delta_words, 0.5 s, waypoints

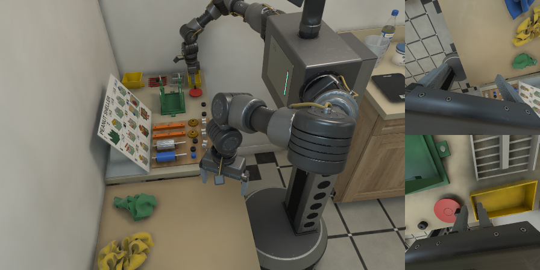R -111 1017 1481, 0 100 0, -9 0 100, 22. L 22 745 545, -1 100 0, -92 0 40, 110. Base. Camera 1059, -4 70 71, 100 6 0

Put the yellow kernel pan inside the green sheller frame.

R down 22 tipaway 0 L right 0 B500500500
